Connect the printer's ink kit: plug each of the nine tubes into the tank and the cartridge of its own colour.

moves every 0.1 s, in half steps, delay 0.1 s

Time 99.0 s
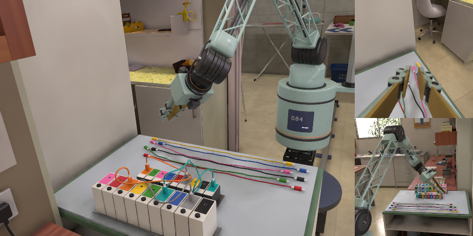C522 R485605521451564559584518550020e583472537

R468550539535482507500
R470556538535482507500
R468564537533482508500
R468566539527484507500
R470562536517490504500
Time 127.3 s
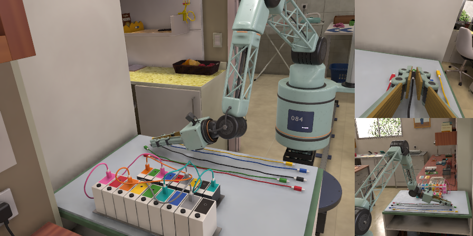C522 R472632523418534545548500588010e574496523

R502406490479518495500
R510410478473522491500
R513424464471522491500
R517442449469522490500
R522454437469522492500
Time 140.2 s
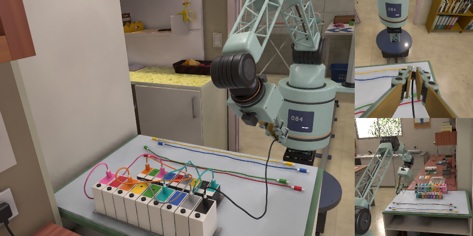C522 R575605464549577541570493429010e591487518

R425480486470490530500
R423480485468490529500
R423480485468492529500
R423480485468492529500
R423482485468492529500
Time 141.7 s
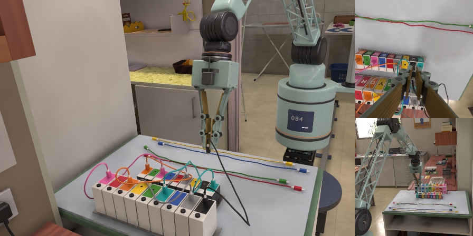C522 R520604453486595472588499452010e594454549

R501572502
R502556500
R499540498
R493520486
R487510476
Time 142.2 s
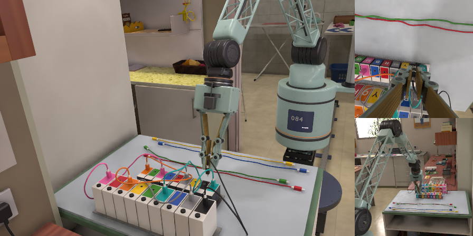C522 R519621452483594470588500452010e590461543

R484504473
R484500473
R486500474
R487500476
R493500486
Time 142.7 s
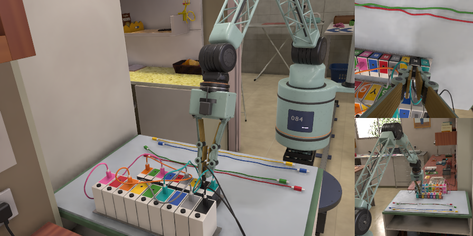C522 R516622447484594471588500452010e587466539

hold
hold
hold
hold
hold
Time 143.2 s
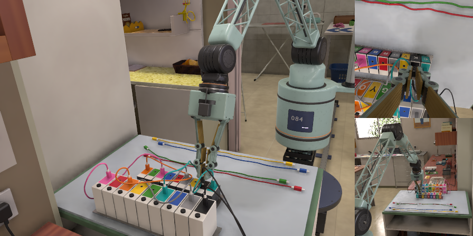C522 R515622444483594470588500452010e587467539

R506500510
R510502517498500500500
R509502513
R503504505
R500508500
R498512500
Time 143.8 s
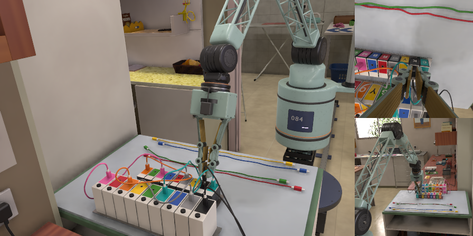C522 R516623447483594469588500452010e588465540

R498518500
R500524500502500499500
R500530500
R500536498507500498500
R500538500
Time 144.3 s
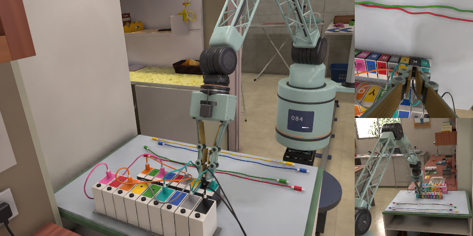C522 R516624446483594469588499452010e587467539

R500540498
R500520500
R501500502502502499500
R501496502
R501496502500500500500
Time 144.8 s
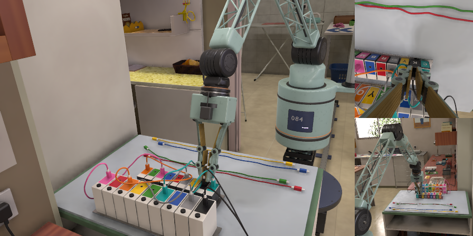C522 R516626446483594470588500452010e587467539

hold
hold
R500496502500500500510
R500496502500500500506
hold
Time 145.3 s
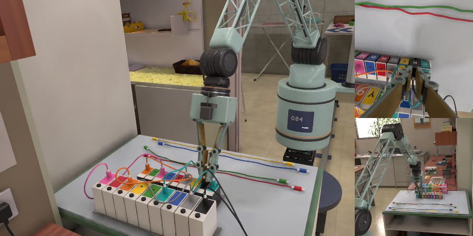C522 R516626446483594470587500451010e587467539

hold
R502496500
R503484505
R506466510
R510444517
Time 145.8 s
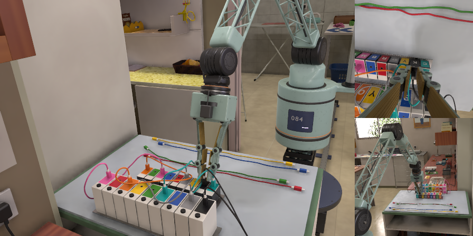C522 R516624447483594470587500451016e587466540

R513430522
R516414529504498499500
R515406532509496498500
R509412537519490499500
R500422543529484499500
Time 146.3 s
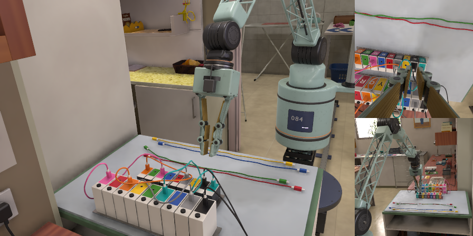C522 R520605453483594471588501453016e595454549

R485444550535482500500
R474460555537482501500
R465480559539484501500
R458496560539484501500
R453508558539482501500
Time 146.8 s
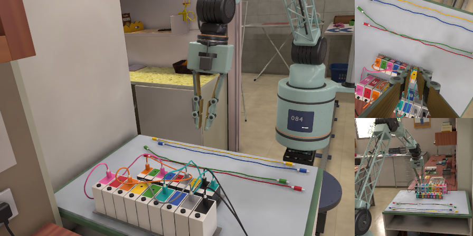C522 R516590467485599495594513469016e596452550

R449514557539482501500
R449518555538482503500
R449520555538482503500
R449518555538482503500
R449520555538482503500
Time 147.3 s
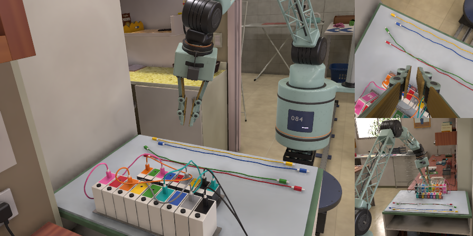C522 R503592481483596523597520490016e588463543

R451520556538482505500
R450520553538482505500
R452522554538482503500
R449522555538482503500
R452526554538482505500
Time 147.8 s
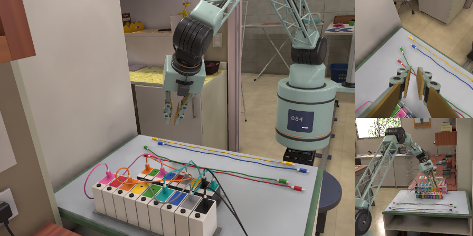C522 R492597494476586546597521510016e581475535

R452530552538480505500
R454534550538480505500
R455540549538480503500
R458546545538482503500
R461550542536482503500
